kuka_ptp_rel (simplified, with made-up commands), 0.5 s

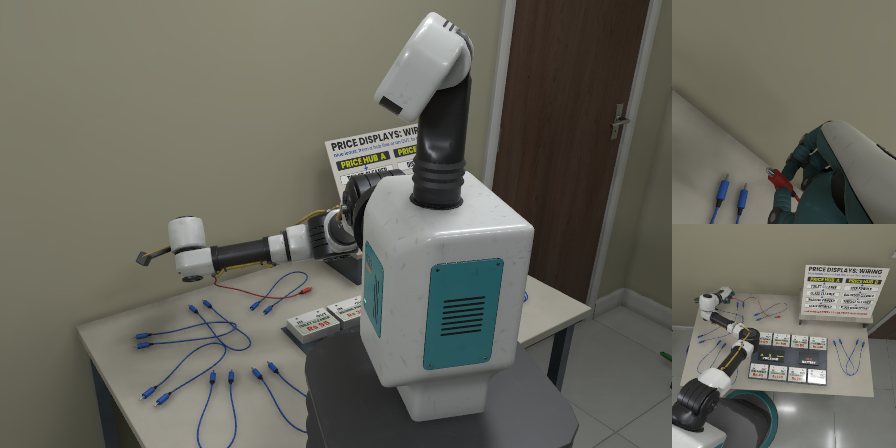R joints -5 56 84 6 -81 72, 322 -694 126, -22 -24 -95, 28 -94 17, 1, tips 17 35 106, 18 57 108, 6 45 63, -10 43 56, -22 42 50. Torso joints 428. Base. Camera 291 712 899, -21 -88 -42, -98 22 2

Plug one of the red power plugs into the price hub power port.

PTP_REL {A1 -5.19, A2 2.30, A3 -8.76, A4 4.10, A5 0.99, A6 -0.66}
GRIP(0.0)
SET_thumb({thumb_x 0.1, thumb_y -1.7, thumb_z 1.1})
SET_index({index_x 0.0, index_y 1.2, index_z 0.5})
